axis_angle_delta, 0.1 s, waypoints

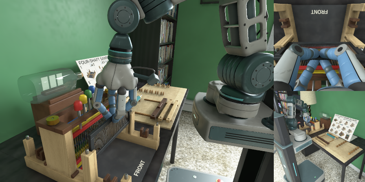R 428 299 168, 12 -1 -99, 81 58 9, 8, tips 0 -13 155, 13 0 155, 0 14 155, -14 0 156. Base. Camera 268 678 388, 22 -92 -33, -97 -25 2

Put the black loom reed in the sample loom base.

position: 0.1 -0.1 -4.0; rotation: -0.20 -0.97 -0.12 1.3; gripper: 0.0; thumb: 0.0 2.6 -1.7; index: -4.2 -0.2 -3.8; middle: -0.1 -4.4 -4.2; ring: 4.3 -0.2 -4.1
base: 0.0 0.0 0.0
